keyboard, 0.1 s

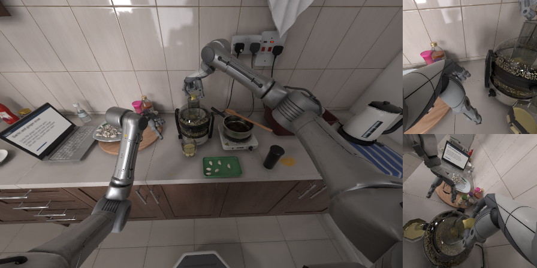R -37 324 608, 1 100 -1, -93 1 37, 16, tips 16 28 123, 18 72 123, 7 48 68, -11 46 61. L -207 466 535, 49 86 11, 20 1 -98, 101, tips 9 7 134, 25 -110 136, 6 -110 136, -11 -110 132. Base. Head -3 43. Camera 599, 0 68 73, 100 0 0

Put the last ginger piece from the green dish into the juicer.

L> x1
